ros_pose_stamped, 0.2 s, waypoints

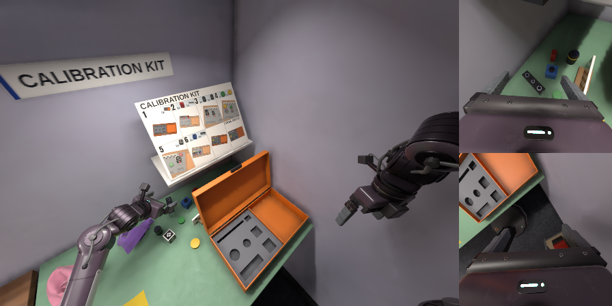R 303 -413 323, 0 0 -100, 0 -100 0, 110. L 578 220 151, 73 -26 -63, -45 -88 -16, 110. Base. Head -9 39. Camera 139 -14 739, 77 -12 -63, -15 -99 0
right_pose: {position: {x: 0.3033, y: -0.4127, z: 0.3229}, orientation: {x: -1.000, y: 0.000, z: 0.002, w: 0.001}}
right_gripper: {position: 0.1100}
left_pose: {position: {x: 0.5782, y: 0.2196, z: 0.1514}, orientation: {x: 0.869, y: -0.245, z: 0.429, w: 0.027}}
left_gripper: {position: 0.1100}
base: {forward: 0.0000, left: 0.0000, turn_left: 0.000}
head: {pan: -0.150, tilt: 0.680}

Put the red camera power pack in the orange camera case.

right_pose: {position: {x: 0.3026, y: -0.4126, z: 0.3233}, orientation: {x: -1.000, y: 0.000, z: 0.001, w: 0.001}}
left_pose: {position: {x: 0.5645, y: 0.2033, z: 0.1283}, orientation: {x: 0.872, y: -0.278, z: 0.394, w: 0.081}}
base: {forward: -0.0002, left: 0.0000, turn_left: 0.000}
